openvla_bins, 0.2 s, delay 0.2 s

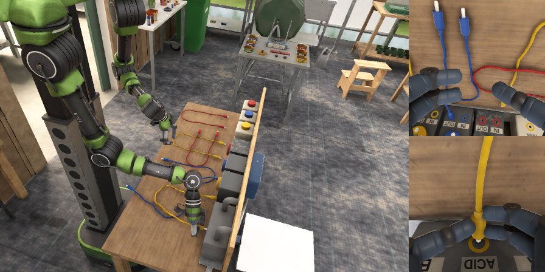R -22 386 1113, 16 77 62, 19 -64 74, 6, tips 0 -10 126, 12 13 131, -12 14 131. L -168 27 1381, 22 85 48, 35 -53 77, 31, tips 0 25 129, 12 -23 130, -12 -23 130. Base. Camera 1895, 8 -74 -67

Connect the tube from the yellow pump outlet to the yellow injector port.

131 129 128 128 128 128 0 128 128 128 128 128 128 128 128 128 128 128 128 128 128 128 62 128 128 128 128 128 128 128 128 128 128 128 128
